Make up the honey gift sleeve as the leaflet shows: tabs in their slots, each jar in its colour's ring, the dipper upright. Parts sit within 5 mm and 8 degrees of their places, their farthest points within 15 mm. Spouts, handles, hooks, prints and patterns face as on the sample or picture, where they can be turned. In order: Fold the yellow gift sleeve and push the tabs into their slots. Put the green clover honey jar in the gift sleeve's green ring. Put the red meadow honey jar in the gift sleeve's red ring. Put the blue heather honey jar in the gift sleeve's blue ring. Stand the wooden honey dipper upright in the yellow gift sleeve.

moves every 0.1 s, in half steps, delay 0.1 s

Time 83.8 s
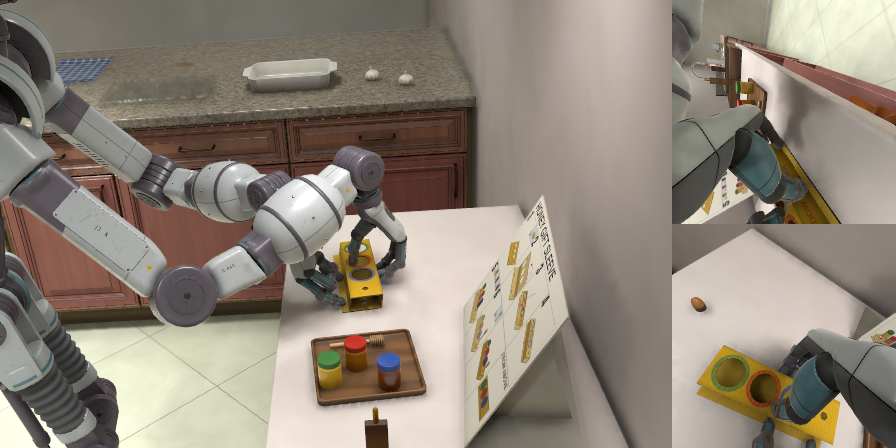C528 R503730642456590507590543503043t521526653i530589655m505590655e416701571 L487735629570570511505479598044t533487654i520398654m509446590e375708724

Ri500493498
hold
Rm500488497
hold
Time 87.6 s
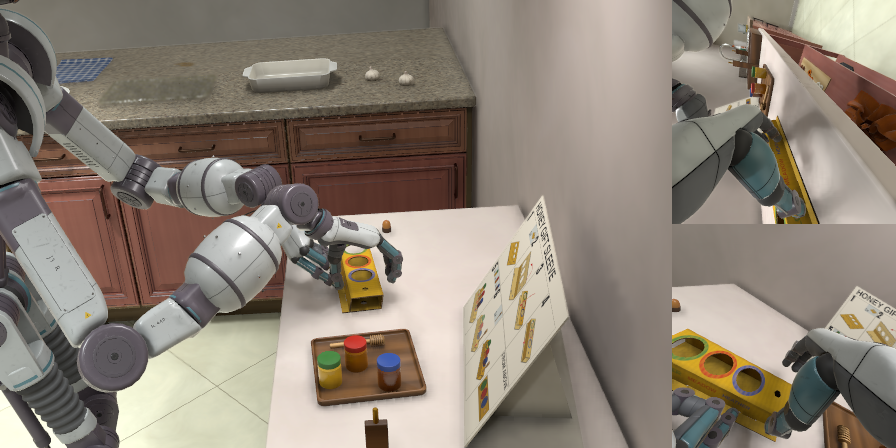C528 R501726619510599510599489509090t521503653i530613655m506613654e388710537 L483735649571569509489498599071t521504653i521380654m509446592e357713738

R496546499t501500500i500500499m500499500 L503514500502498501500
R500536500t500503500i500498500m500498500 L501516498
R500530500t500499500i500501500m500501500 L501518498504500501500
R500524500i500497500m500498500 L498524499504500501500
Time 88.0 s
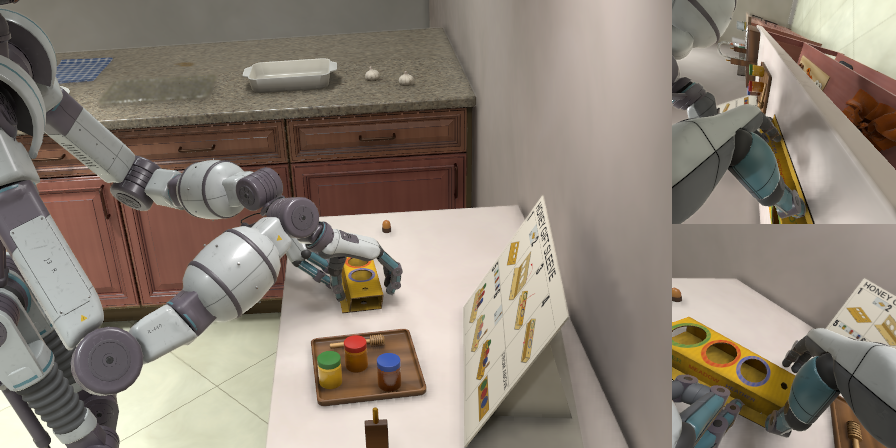C528 R501734618510599510599489510085t521506653i530611655m506611654e385712537 L484738648571569511488497599071t521504653i520379654m509446592e357714737

Rt500503500i500494500m500495500 L500524500504500501500
R500506500t500507500i500491500m500491500 L500528500506500502500i503501501
Rt500510500i500495500m500495500 L500528500i505502501
Rt500504500i500499500m500495500 L500528500508500503500
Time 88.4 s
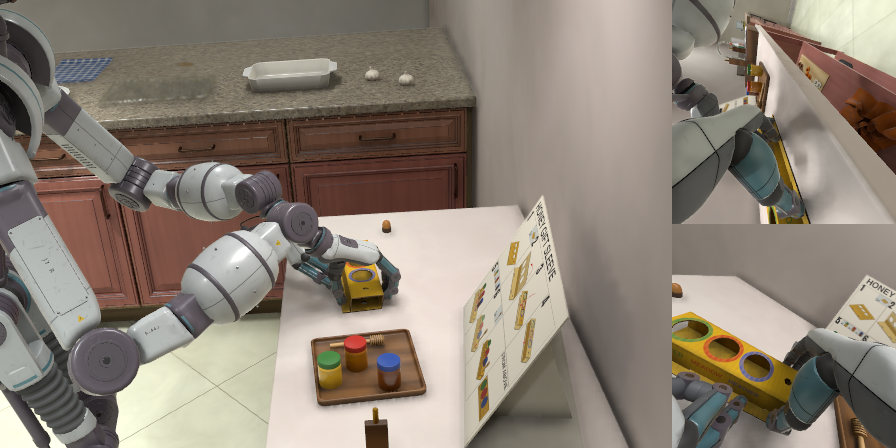C528 R500735619510599510599489510073t522511654i530605655m506604654e384712537 L484739648572568511488497599072t520504653i518378654m509446592e356714736

Rt500503500m500501500 Li506503501
Rt500504500i500496500m500498500 Lt503500500
Rt501519498i500486499m500493499 Li507503502
Rt502532495i500477498m500488498 Lt505499500i508504502
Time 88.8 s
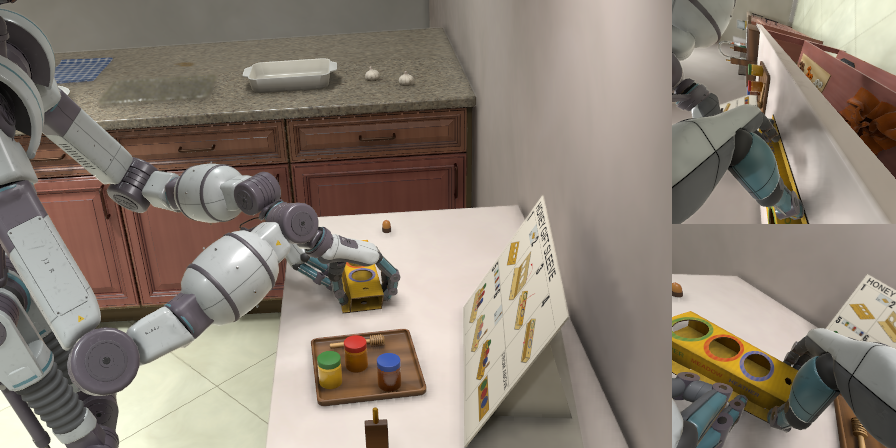C528 R500735618509599510599490510069t522515653i530604654m506604654e385712537 L483739648573568510488498599073t519505653i518379653m509446592e356714736

Rt502536493i500474497m500486498
R506500499500500500500i500474496m500485497 Lt506499501i509504503
R506498499499500504500t502531494i500477497m500487498 Lt506498501
R506496499498500509500t502527496i500480498m500489499 Lt507498501i510505502
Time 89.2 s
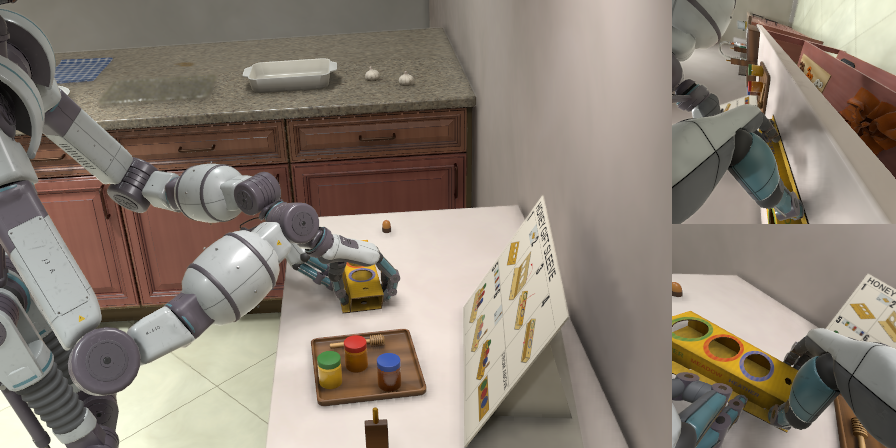C528 R500735618508599509599491510066t522516653i530602654m506602654e385712538 L483739648573568510488498599072t519505653i518379655m509446592e356714736

R506494499498500512500t501523497i500483499m500491499 Lt505497501i508502502
R506494499500500513500t501518498i500487499m500493499 Lt503492502i504506502m500500499
R506494499500500513500t500513498i500490499m500495499 Lt503486502i504512503m500501496
R506494499499500514500t500509499i500492499 Lt503481502i504517503
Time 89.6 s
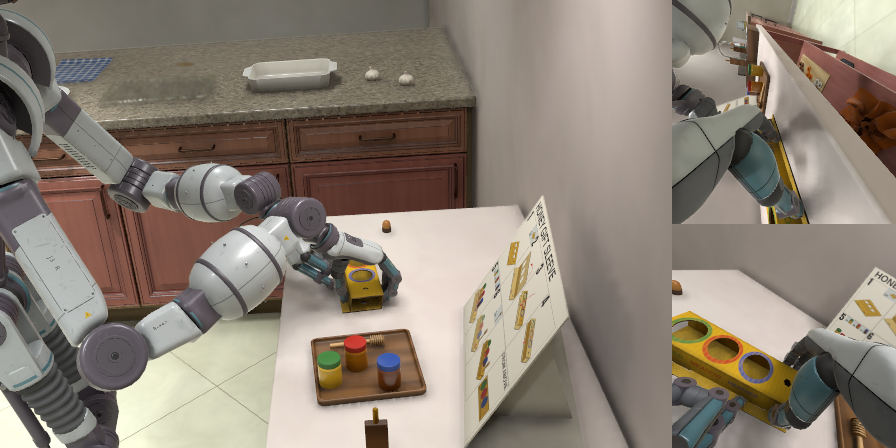C528 R500734618501600509599498510066t522516653i530602655m506602654e389710539 L483739648573568510488498599069t519502654i518380655m509446591e356714736

R506494499497500513500t500507500i499493500m500496500 Lt503479501i504522502m500500496
R507494501497500513500t500508500 Lt504485501i504519502m500500496
Rt500511499i499491499m500495499 Lt504495501i504515502m500500496
Rt500514498i500489499m500494499 Lt504504500i503509501m500500496
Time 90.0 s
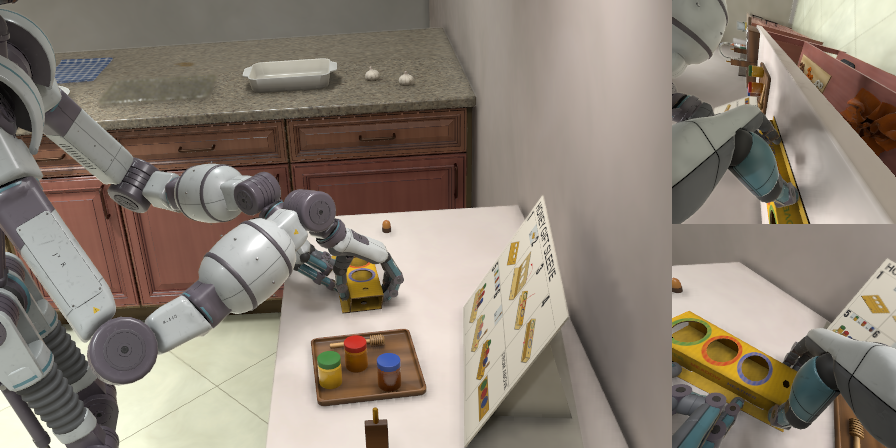C528 R501734618493599508599506510066t522516654i530602655m506602655e393709541 L483738647573568510488498599052t517487655i518384655m509446586e356714736

Rt501515498i500489499m500493499 Lt504507500i503506501m500500496
Rm500494499 Lt504510500i503503501m500500496
Rt500512499i500490499 Lt504510500i503502501m500499497
R500500500501500496500t500510499i500492499m500495499 Lt504509499i503501500m500499500
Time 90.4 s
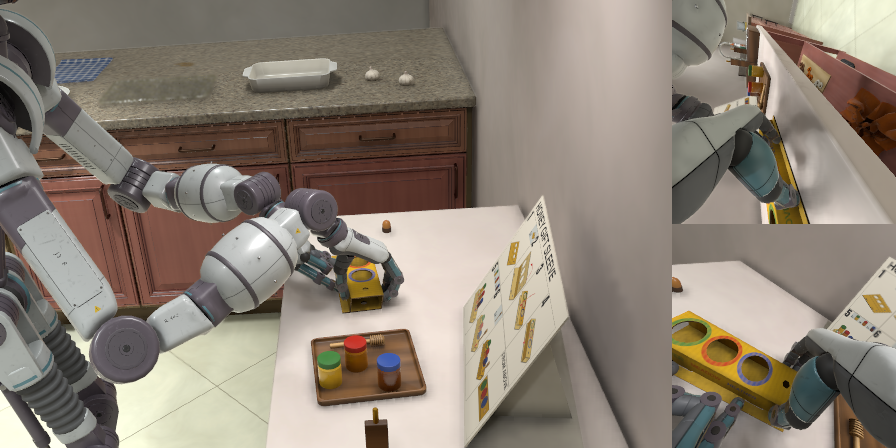C528 R500734618493599508599506510065t522516653i530602654m506602654e393709541 L483739648573568510488498599061t517495655i518381655m509446581e356714736

R500504500502500484500 Lt504507499m500499503
R497508500503500474500t501510500i500493500m500496500 Lt504502500i503505501
R496514499504500470500 Lt503502500i503504501
R497514500504500475500t501511499 Li503503501m500500502
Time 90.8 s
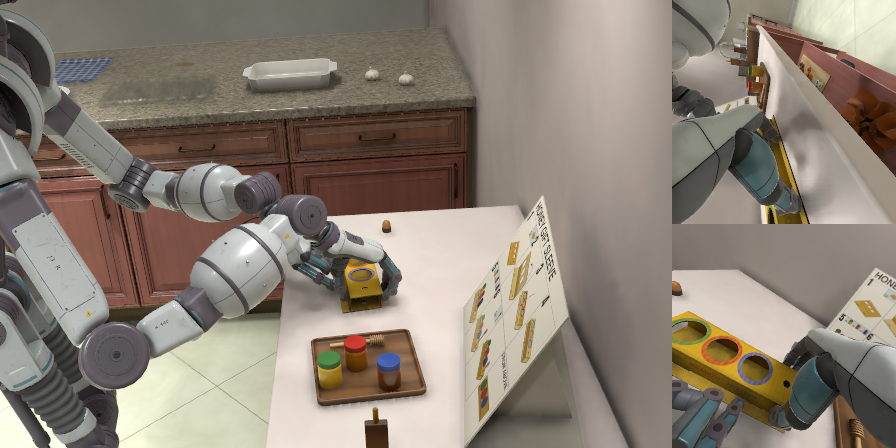C528 R500734618507599509599492510067t521514653i530601655m506601655e386711538 L483739648573568510488498599066t518499654i518380654m509445584e356714736

Rt501515499i499491500m500495499 Lt503503500i503502501m500501502
Rt501519498i499487499m500493499 Lm500501503
R504508501500500497500t501521498i500486499 Lm500500503
Rt502531495i500480497m501489498 Lt503502500i503502501m500500503
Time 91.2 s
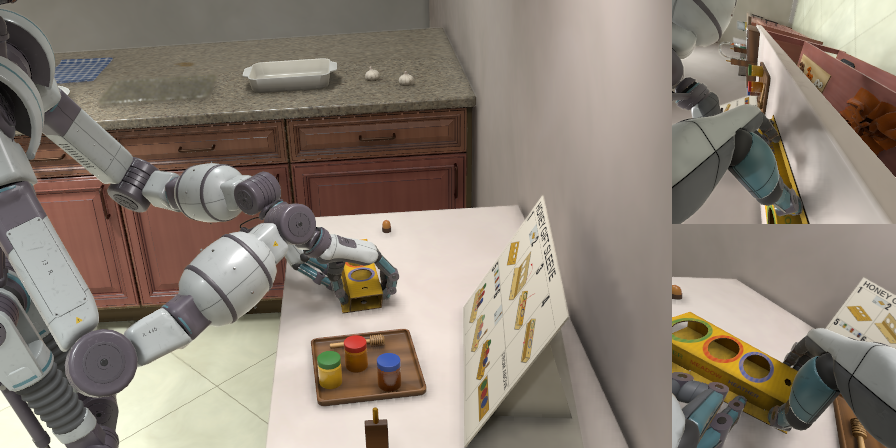C528 R500735619512599510599487510067t521514653i529602655m505602655e383713537 L483739648573568510488498599068t518501654i518380654m509446587e356714736

Rt503538492i500475496m501487497 Lm500500503
Rt503540492i500474496m501486497 Li503501501
Lt503502500
R506506499499500502500 Lm500500501
R507506501499500507500
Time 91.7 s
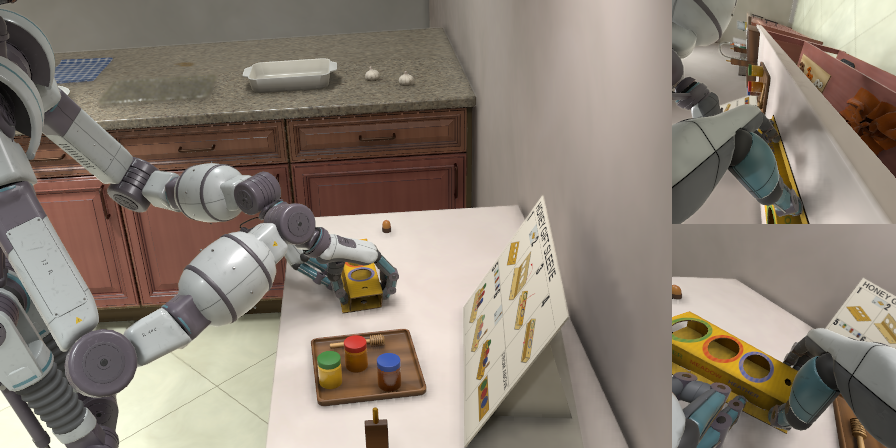C528 R500735618512599510599487510066t521515653i530601655m506601655e384713537 L483739648573568510488498599068t518502654i518380654m509446590e356714736

R507504501498498512500 Lt503500500i503503501
R507500501500498513500 Lt503498500i503505501m500500498
R507496501500500513500 Lm500500496
R507494501499500514500
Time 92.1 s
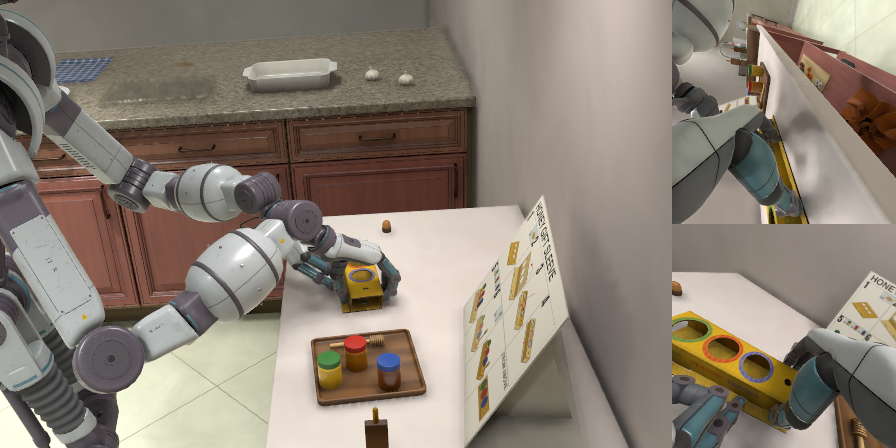C528 R500735618504599509599495510065t521515653i530601655m506601654e388711539 L483739648573568510488498599069t518502653i518380654m509446589e356714736

R507494501498500516500t503537492i499476496 L502526501t503499501i503503502
R506494499498498516500t503536493i499478497m500488498 Lt503500500i503503501
R504494501498498516500t503534494i499479497m500489498 Li503502501m500500501
R504494501499500514500t503532494i500480497 Lt503499500i503503501m500500502
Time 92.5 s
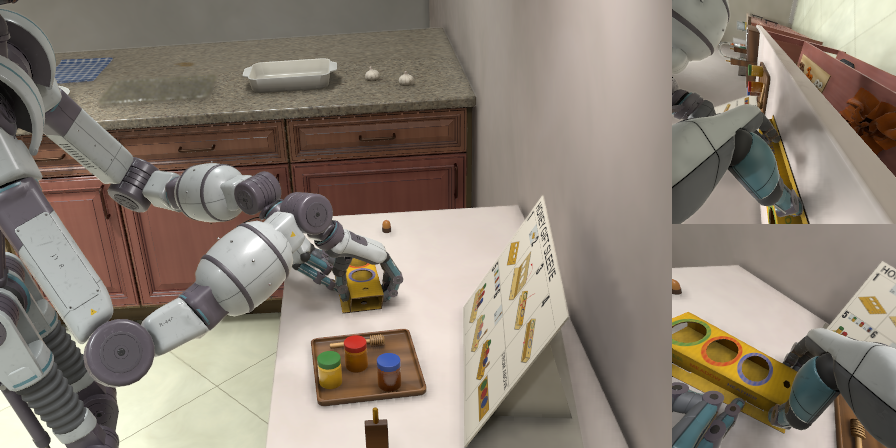C528 R501734619495600508599504510064t521516653i529600655m506600654e393709541 L483739648573568510488498599069t518502653i518380654m509446586e356714736

R504494501498500512500t503530495i500481498m500490498 Lt503500500m500500501
Rt503530495 Lm500500501
Rt502528495 Li503502501
Rt502526495 Lt502501501m500500501
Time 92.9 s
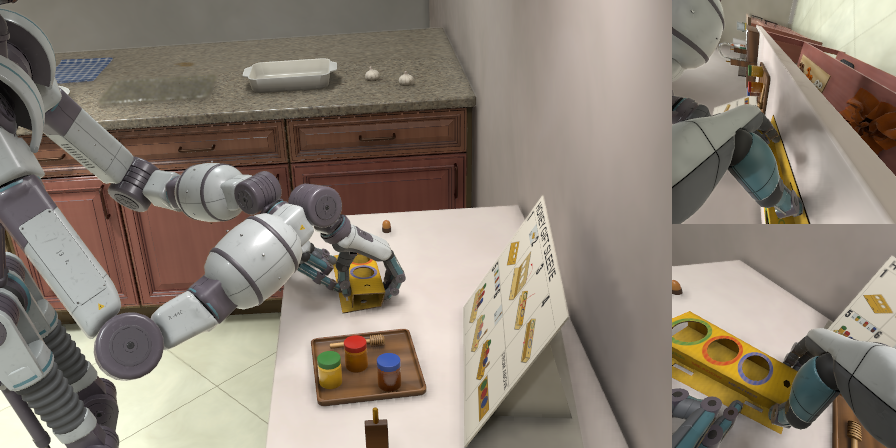C528 R501732619490599508599509510062t522518653i529601655m505601654e395708542 L483738648573568510489498599069t519502653i518380654m509446588e356714737

Rt502527495i500479497m501488498 Lm500500501
Rt503529495i500478497 Lm500500502
Rt503529494i500477496m501487497
Lt503496500i504505501m499500500
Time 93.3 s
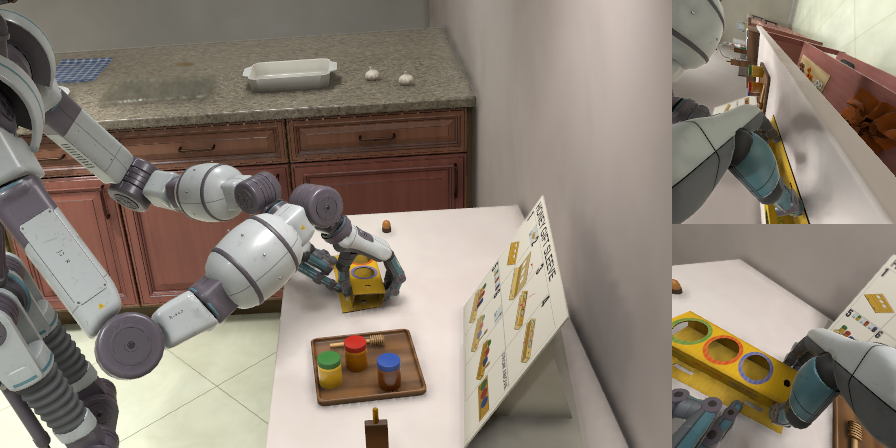C528 R501733619490599508599510510062t522519653i530601655m506601655e395708542 L483739648573568510489498599069t519502654i518380654m509446589e356714736

Lt503492501i504509502m500500496
Lt503489501i504513502
Lt503491501i504512502m500500496
Rt502526495i499479497m500488498 Lt503496501i503508502m500500496
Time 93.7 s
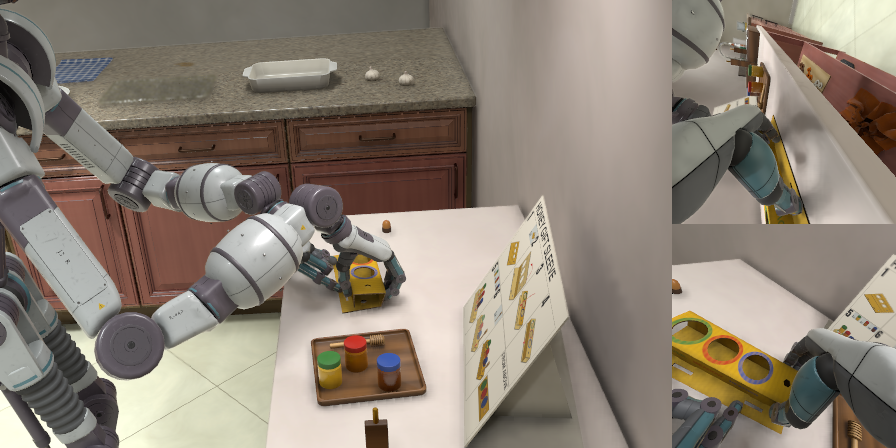C528 R501733619490599508599509510061t522520653i530601654m506601654e395708542 L483738648573568510489498599064t518498654i518381654m509446586e356714736

R497506500t502525496 L502530504t503501500i503504501m500500496
R497508500499500504500 L502532504t503503500i503503501m500499497
R496508499499500507500t502524496i500480498m500489498 L502534504t503504500i503502501m500499500
R491510498499500507500t502523496 L502536504t503505500i503502501m500500503
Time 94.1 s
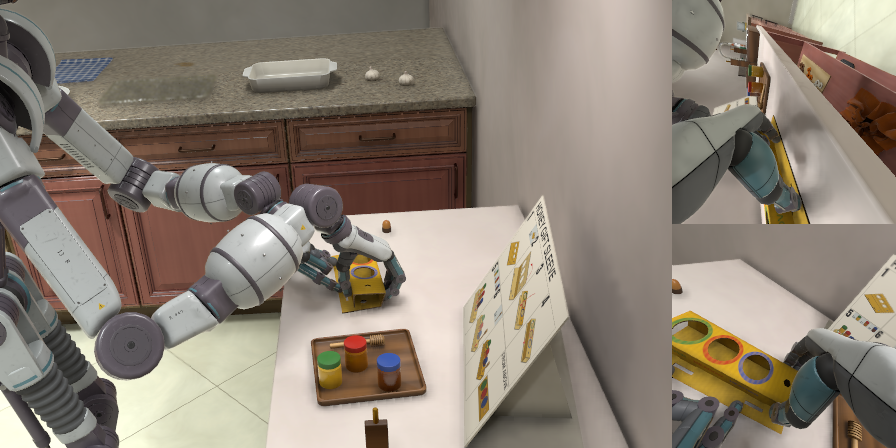C528 R501733619489599508599510510061t522520653i529601654m506601654e396708542 L483738648573568510488498599064t518497654i518381654m509445582e356714736

R488510498 L502536504i503501501m500500504
R486510499t502524496i500478497m501487498 L503536502t504504500m500501504
R484508500 Li503501501m500500504
R486508499 Lt504502500i503502501
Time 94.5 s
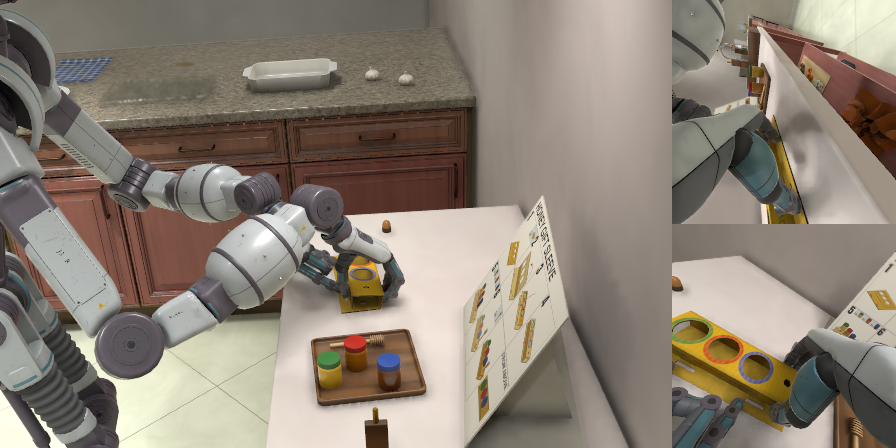C528 R500733618488599508599512510063t522520653i529603655m506603655e395708542 L483739648573568509489499599067t517500654i518381654m509446586e355714737

R489508501499500502500 Lt504498500i503505501m500500501
Lt505494501i504508502m500500496
hold
Lt505496501i503506502m500500496
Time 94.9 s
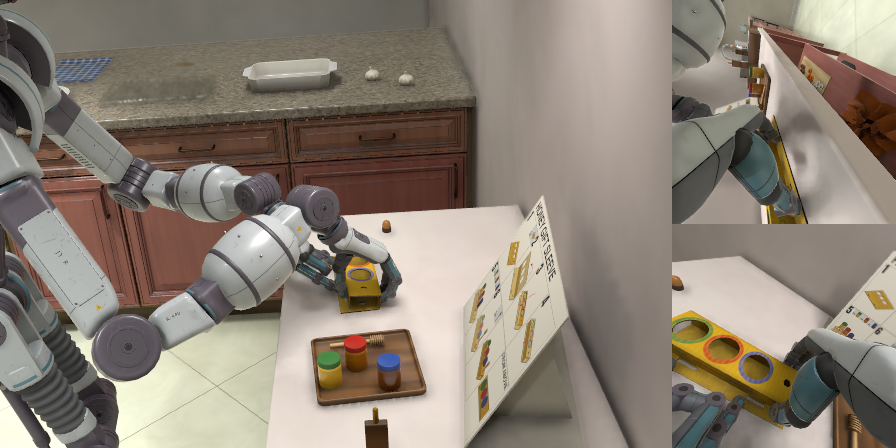C528 R499733618489599507599511509064t522520653i529604655m506603655e394708542 L483739648573568508489499599067t516501654i518381654m509446586e355714737

Lt505499500i503504501m500500497
Li503503501
R489510501500498503500t501523496 Lm500499500
R486510502502498501500 Lt505500501i503502501m500500502
R484510500t501521496i500478497m501486497 Lt505501501m500500503
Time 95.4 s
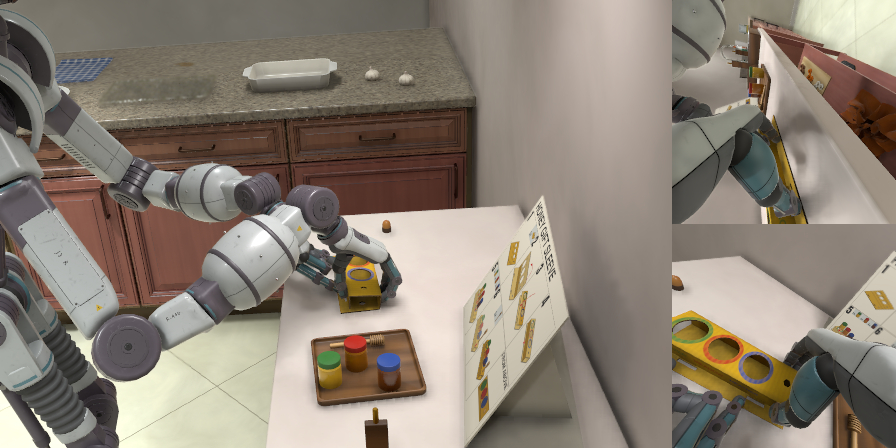C528 R499733618489599507599510510064t522520653i529604655m506604655e393709541 L483739648573568508490499599067t517501653i518381654m509445583e355714737

R484510500 Li503501501m500501503
R489510501500498503500t501522496i500478498m500487498 Lt505502500m500500503
Lt505500500i503502501
Lt505497500i504506501m500499500
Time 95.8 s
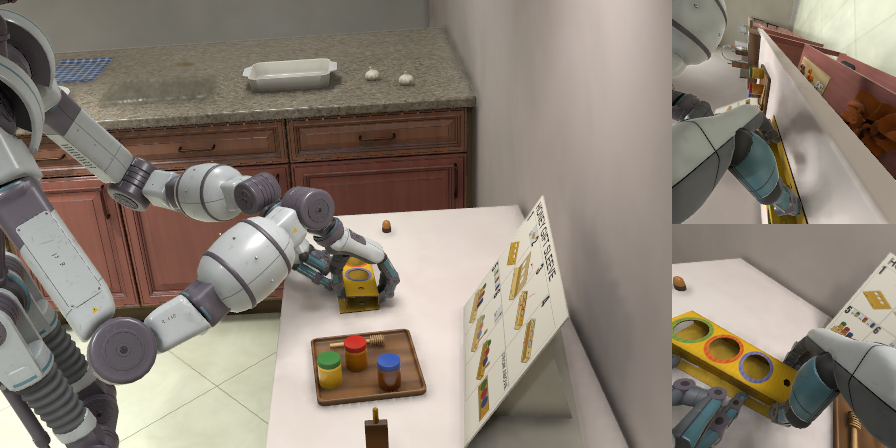C528 R498733618491599508599508510065t522520653i529605654m505605655e392709540 L483739648573568508490499599067t517500654i518381655m509446587e356714737

R493510502499500504500 Lm500500497
Rt501521497 Lt505498501i503505501m500500496
Lt505499501i503503501
R492512501500498503500e499498492 Lt505500501i503502501m501500500
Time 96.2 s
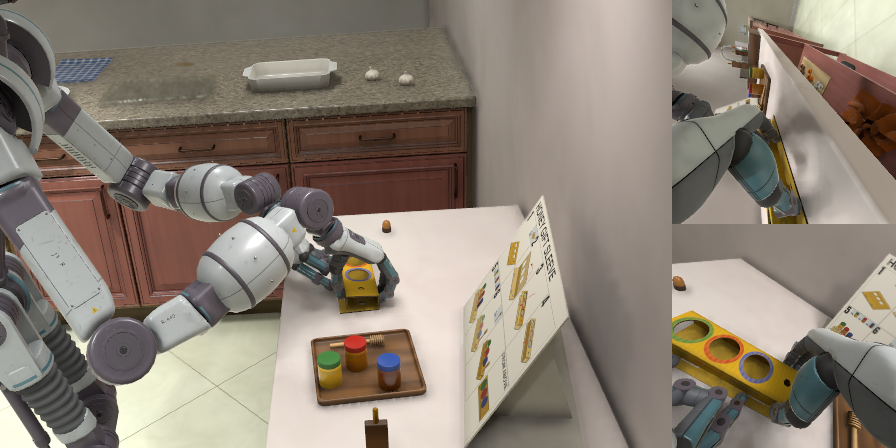C528 R498733618491599508599508509065t522520653i529606655m505606655e392709540 L483739648573568508490499599067t517501653i518381654m509445584e356714737

R492512501500498500500 Lt505501500m500500502
R492514501501498496500 Lt505502500i503501501m500500504
R489514501501498496500
R489514501501498496500 Lm500500503
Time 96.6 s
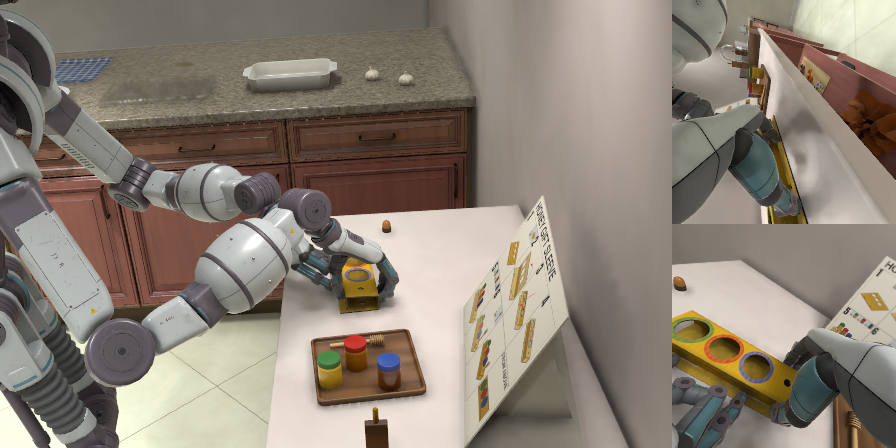C528 R497734618494600508599505510065t522520653i529606655m505605655e390710538 L483739648573568508490499599067t517501653i518381654m509445586e356714737

R490516503501500496500 Lm500500503
R492516501501500496500 Lt505502500
R492516501501498496500 Lm500500502
R492516501500498497500
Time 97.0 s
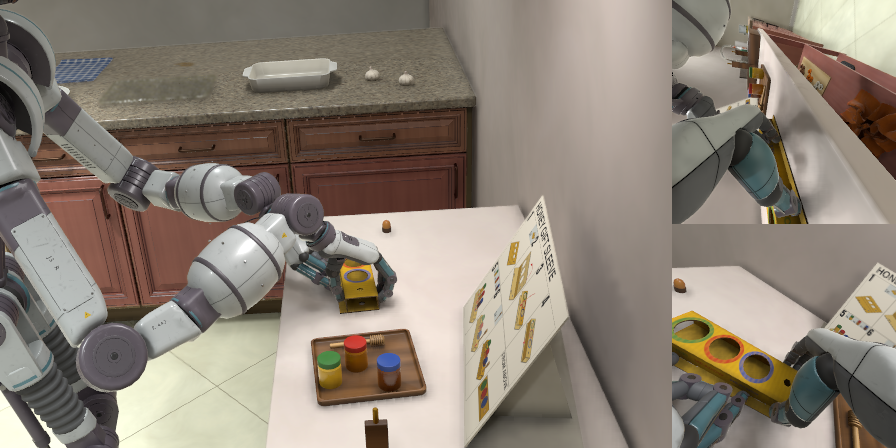C528 R497734618500600509600499510065t522520653i529606655m505606655e388711537 L483739648573568508490499599068t517501653i518380654m509445589e356714737

Li503500500
Lm500500501
hold
hold
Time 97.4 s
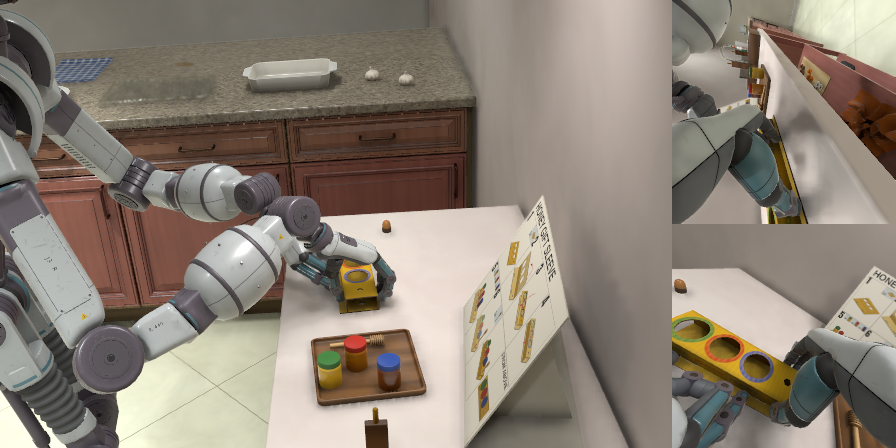C528 R497734618501600508599498510065t522521653i529606655m505606655e387711537 L483739648573568508490499599068t517501653i518380654m509446591e356714737

R496514502t500516498i500481499m501488499 Li503501501
R499512502t500506500i500493500m500495500 Lt505502500
R503510502t500499500i500501500m500501500
R506508502 L506530502
R509506502i500501500m500501500 L505526504
R510500500t501500500 L503518502
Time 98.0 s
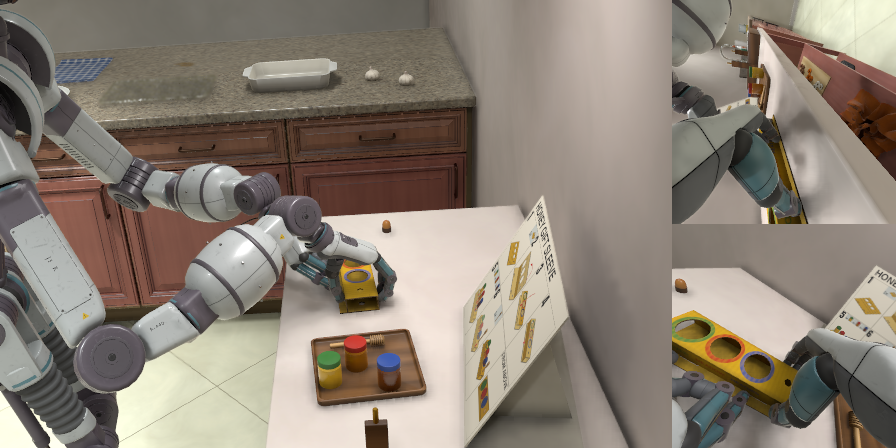C528 R497734618501600508599498510069t522518653i529608655m505607655e388711537 L483739648573568509489499599069t517502653i518379654m509446591e356714737

R510494500t501498500i500502500m500503500 L502512501
R506486499501500498500t500493500i500506500m500506500 L500504500
R503474500501500496500t500486500i501509500m501508500 L497498500
R498464499501500493500t499486499i501506500m501505499 L492490501
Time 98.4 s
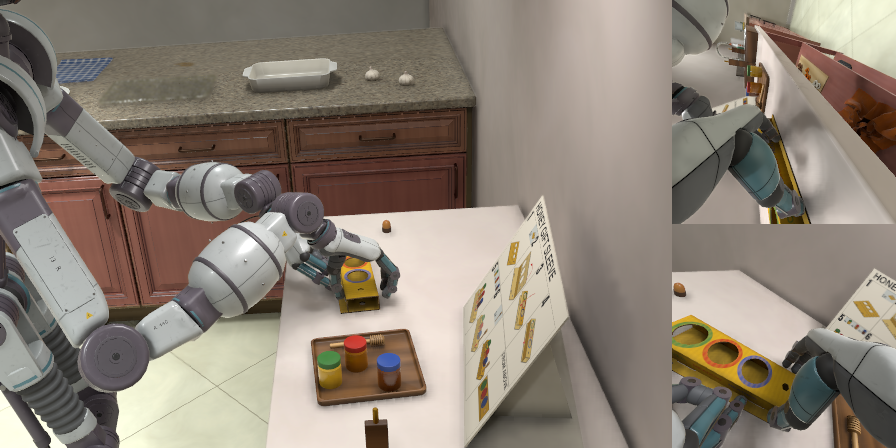C528 R499731618502600509599497510084t522509653i529613655m505613655e389710537 L483738648572569511489495599070t521503653i519379654m509446591e357714737

R494456498501500483500t500492500i501502500 L486480499t500502500i503501501m500500502
R490454500501500476500t500499500i500499500m500499500 L481474498i501500500
R490472500501500483500t500502500i500498500m500498500 L486484499t500501500
R496492499501500493500t500502500i500497500
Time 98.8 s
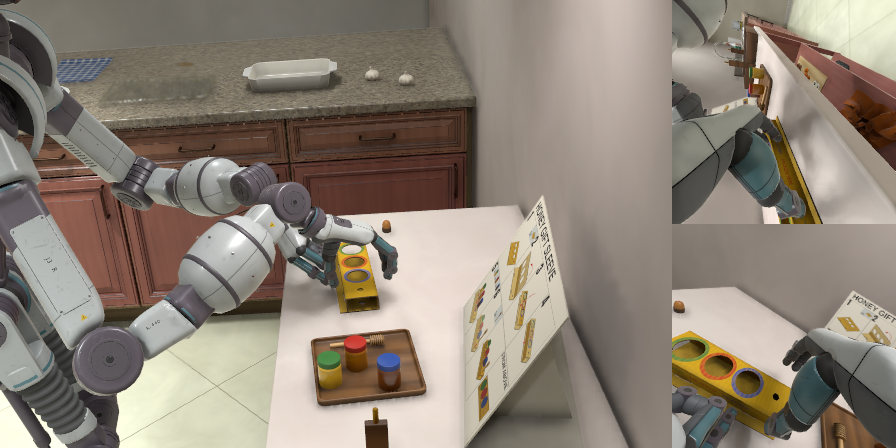C528 R498721618515598510598484510092t522502653i530615655m506614655e386710535 L480733648571569513488494599071t521505653i522380655m509446593e357713738

Ri500497500m500498500
Rt500501500
hold
hold
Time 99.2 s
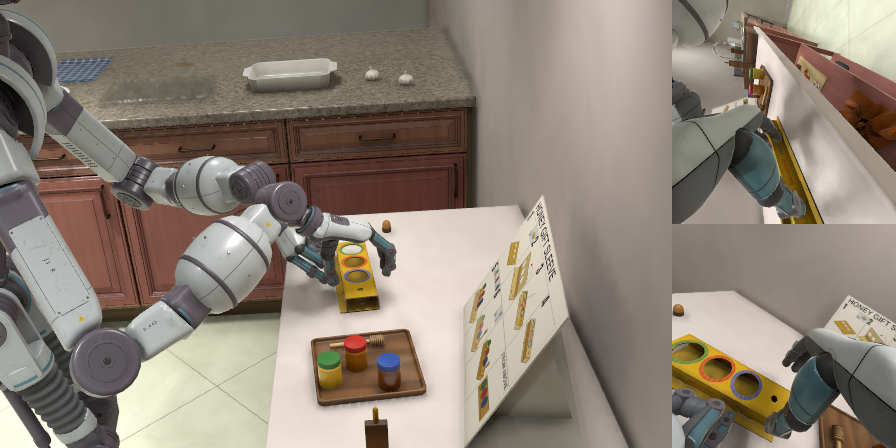C528 R498721618516598510598483510089t522504653i530612655m506612655e386710535 L481733648571569513488493599071t521504653i522380654m509446593e357713738

R493482499500500487500 L484482498
R488468498502500478500 L472470496
R488472498502500481500 L476472499
hold
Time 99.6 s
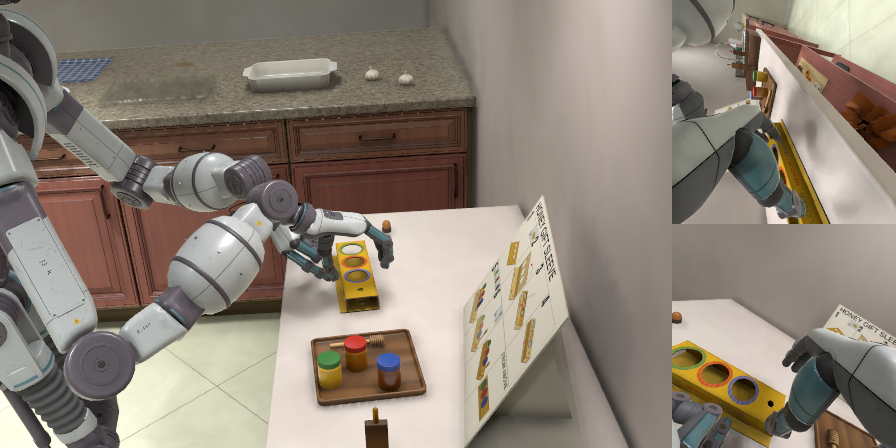C528 R497716618526596511596473510088t522504653i530612655m506612655e382711533 L477728648571569513488494599071t521504653i522380654m509446593e356713739

R500504500
L503506500
hold
hold
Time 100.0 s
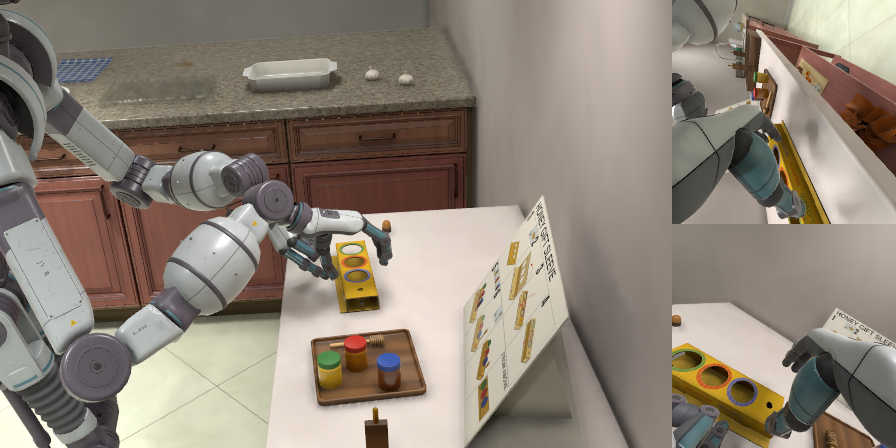C528 R497716618526596511596473510088t522504653i530612655m506612655e382711533 L477728648571569513488493599071t521504653i522380654m509446593e356713739

hold
Rt500498500i499503500m500493499
Rt500493500i497508500m500473489
Rt500487500i494514499m501449463
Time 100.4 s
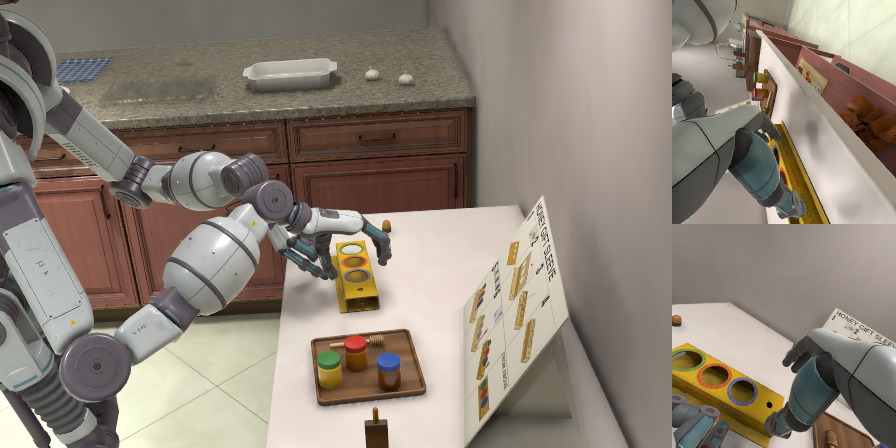C528 R497716618526596511596473510087t521501653i529616655m506602652e382711533 L477728648571569513488493599071t521504653i522380654m509446593e356713739

Rt500485499i493510499m502453446
Ri495508498m502473453
Rm501492476
Rm501499491
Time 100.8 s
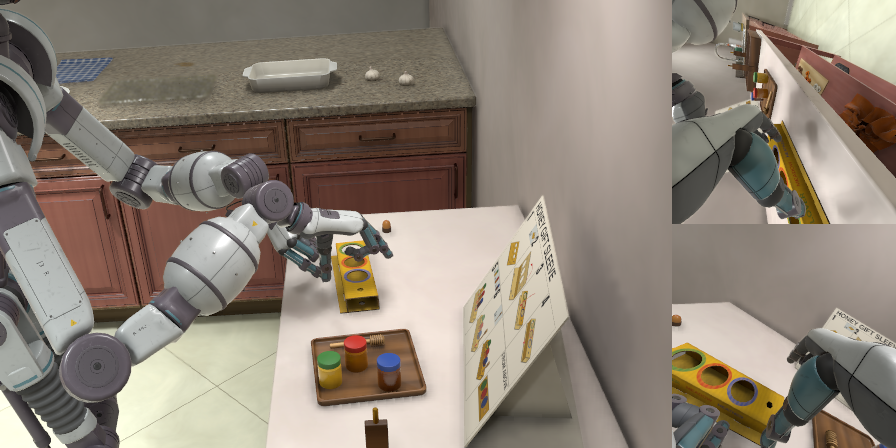C528 R497716618526596511596473510084t521487652i522628653m508555596e382711533 L477728648571569513488493599071t521504653i522380654m509446593e356713739

Rm500500497
hold
R497502490503504500500t500506501i500491502 L498500509t500501500i500498500
R490498464511514499500t500510501i500487502 L496496540500504503500t500502500
R482496439520526498500t500512501i500486501 L494492572500506503500
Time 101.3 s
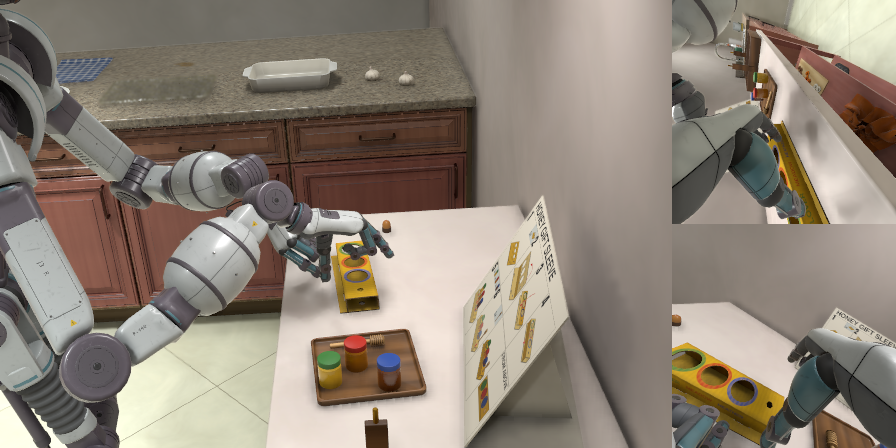C528 R497716617526596511596473508079t522490653i522624654m508555593e379712532 L476728649571569513488493599072t521505653i522379654m509446593e356712741

R476494425524530496500t500511500i500488500 L493490589500506503500
R476496425525532497500t500511500i500490500 L490492589500506503500
R477496423524532499500t500511500i500490500 L493490589502506504500e478462569
R477496426524532499500t500511500i500494500 L493490589502506504500e478460567
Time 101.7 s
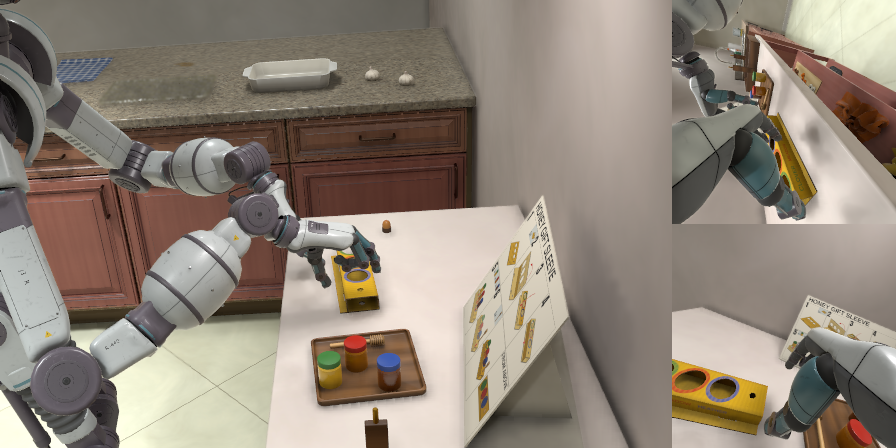C528 R493715603532592521594471484056t522505653i522608654m508555593e365716529 L475726666570570510493493599074t521506653i522378654m509446593e351704756

R478498424524532499500t500510500i500495500 L493494589501506506500e476460563
R477498423524532499500t500504500i500495500 L493492589501506506500
R475500422524532499500t500503500e431516507 L493490589502506504500
R474504420522532497500t500502500i500496500 L492492588502506504500
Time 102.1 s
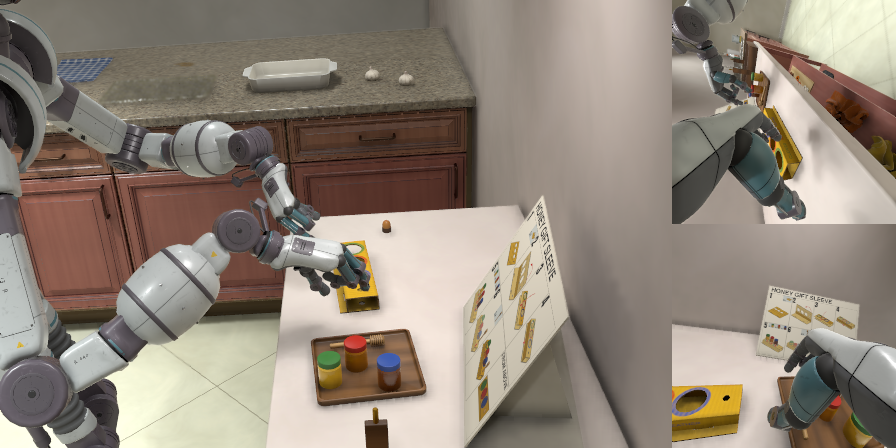C528 R488714588538588530588475459043t522515653i522601654m508555593e350720530 L473724684568573508497492600074t521506653i522378654m509446593e347696769

R476506417522532497500t500499500i499500500 L493492589502506504500
R475510416524532499500t499500500i500499500 L495492577500506503500
R473510415524532499500t500501500i500501500 L497496549500504503500
R473514415524532499500e437514524
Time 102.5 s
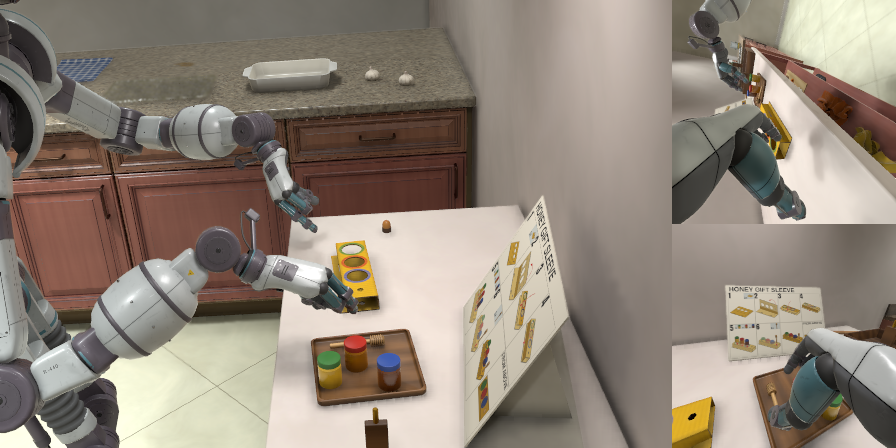C528 R483714571547581535576483438042t521515653i521599654m508555593e337723534 L472723700567574505502491600074t521506653i522378654m509446593e342689777

R474514410524532499500
R475516409524532499500t500501500
R474516410524532499500
R476514425520528498500 L500500500
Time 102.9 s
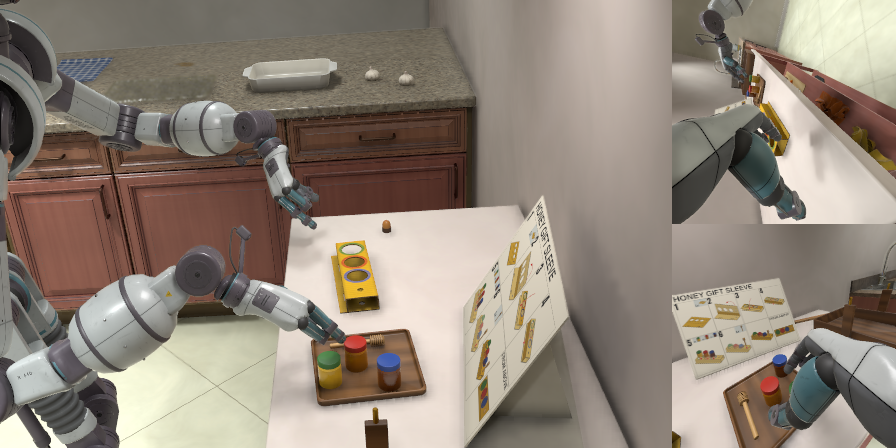C528 R478716554555574537561494421040t522516653i522599654m508555593e326725539 L472723701567574505502491600074t521506653i522378654m509446593e342689777

R483508454511518499500
hold
hold
R502502501500500500500
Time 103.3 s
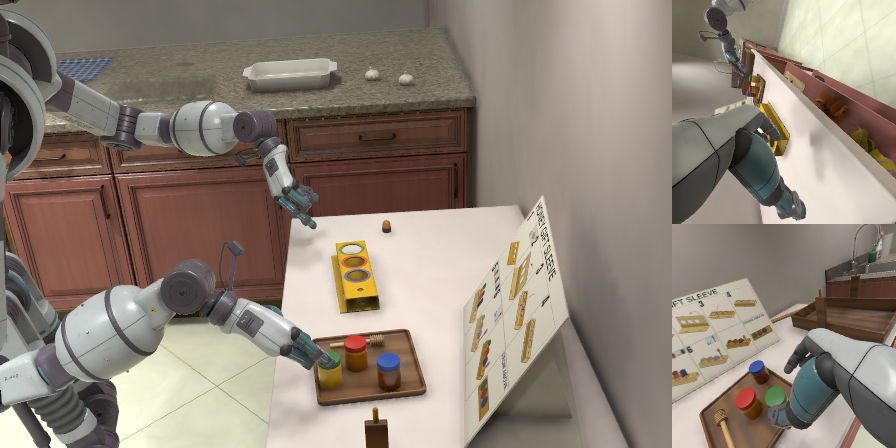C528 R476717546560571537552500415040t522517653i522599654m508555593e323726542 L472723701567574505502491600074t521506653i522378654m509446593e342689777

hold
R500500500
hold
hold
R502500501
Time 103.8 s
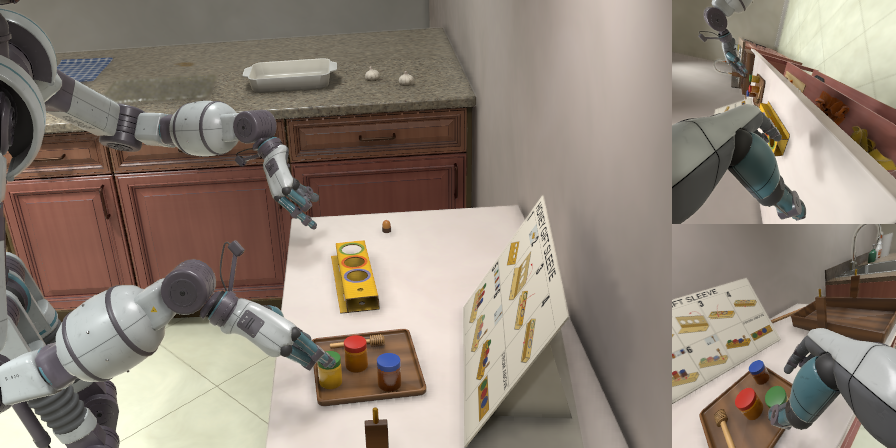C528 R476718546560571537552500415040t522517653i522599654m508555593e323726542 L472723701567574505502491600074t521506653i522378654m509446593e342689777

R503498502 L502500501
hold
hold
hold
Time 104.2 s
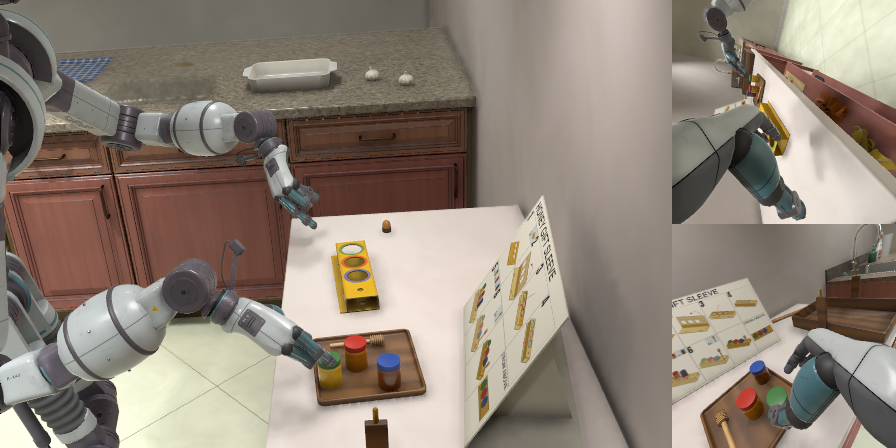C528 R476717546560571537552500415040t522517653i522599654m508555593e324727543 L472723701567574505502491600074t521506653i522378654m509446593e342689777

R511516506i500499500
R521530512t500505500i500495500m500500499e508504509
R523538516t500501500i500499500m501500500
R518534512t500504500i500497500m500500501
R511530506t500506500i500494500m500500499
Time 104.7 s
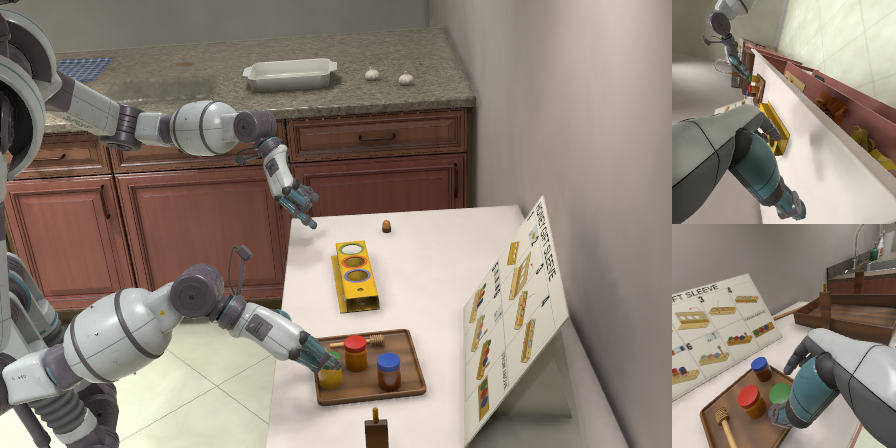C528 R480723548560571537552500415037t522519653i522597654m509555593e326727545 L472722701567574506502491600074t521506653i522378654m509446593e342688777

R506524505t501515498i502485498m500500496
R502514504t500501500i500499500m500499500
Rm500500502
Rt499493501i499507501
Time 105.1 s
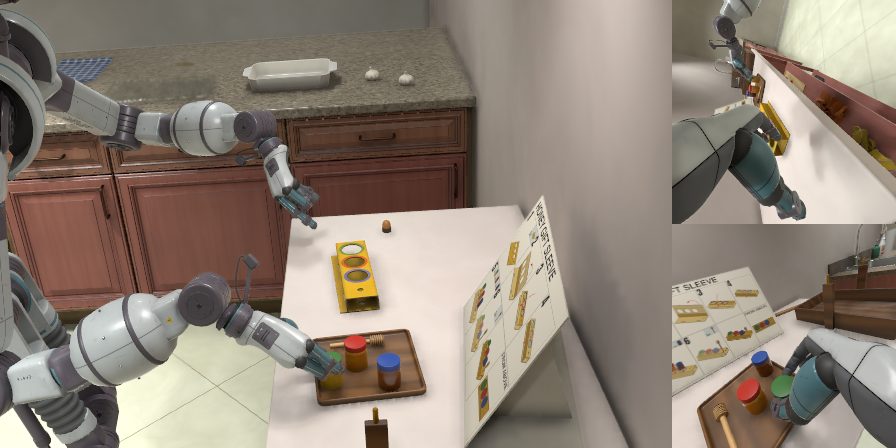C528 R481727549560571537552500415026t522526653i522590654m509554591e325728547 L472723701567574505502491600074t521506653i522378654m509446593e342689777

Rt499500500i500499500
Rt500506500i500496500
Ri500495500
Rt500505500i500496500
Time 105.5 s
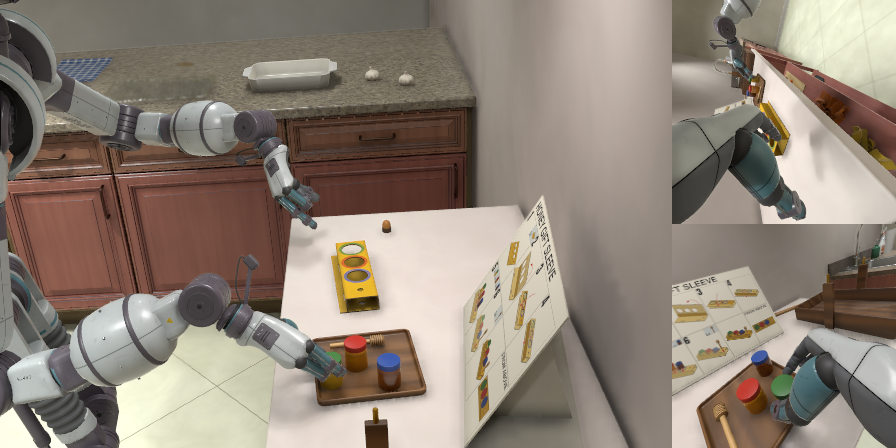C528 R481727549560571537552500415025t522527653i522590655m509554593e325728547 L472723701567574505502491600074t521506653i522378654m509446593e342689777

Rt500504500i501495500
Rt500499500
Rt500504499m500500499
Rt501513497i501488497m500500496
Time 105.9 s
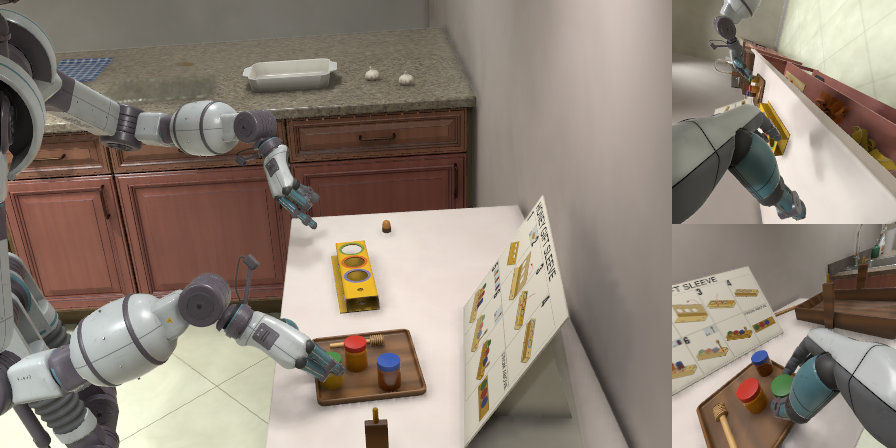C528 R481727549560571537552500415023t521528653i523588655m509554593e325728547 L472723701567574505502491600074t521506653i522378654m509446593e342689777

Rt502522495i503480495
Rt502523494i503478494m500500496
Rt502524494i503478494m500500496
Rt502523494m500500496
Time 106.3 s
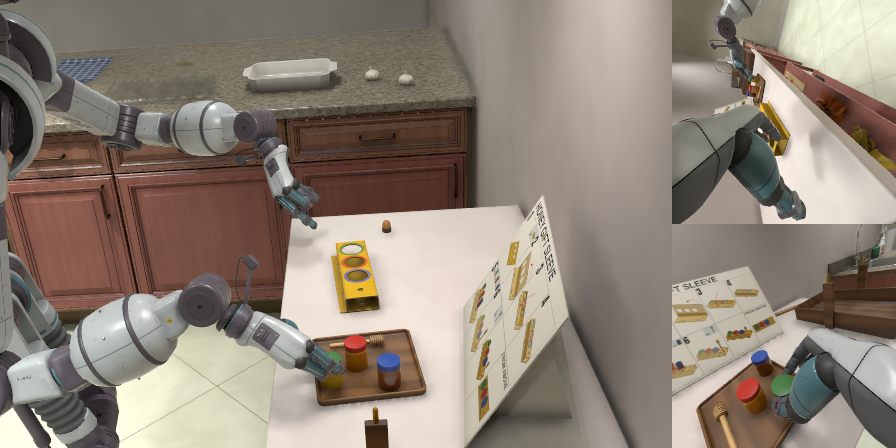C528 R481727549560571537552500415020t521530653i523587654m509555588e325728547 L472723701567574505502491600074t521506653i522378654m509446593e342689777

Rm500500496
Rm500500496
hold
Rm500500496
